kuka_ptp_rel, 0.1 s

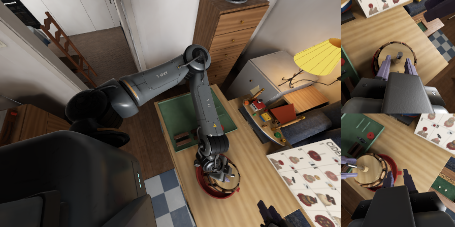R joints 93 65 -109 120 -36 -11 92, 500 -195 247, 42 44 -79, 72 -69 0, 30. L joints 90 23 -114 122 -37 -44 129, 425 -43 216, 50 -44 -74, -66 -75 0, 41. Torso joints 772. Base. Camera 180 59 824, 14 42 -90, 95 -32 0

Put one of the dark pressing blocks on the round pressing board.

R: PTP_REL {A1 -0.10, A2 0.01, A3 -0.06, A4 -0.02, A5 0.10, A6 -0.04, A7 -0.10}
L: PTP_REL {A1 1.65, A2 2.98, A3 -0.05, A4 1.35, A5 0.74, A6 4.61, A7 -4.44}
SET_torso({t1 0.8})
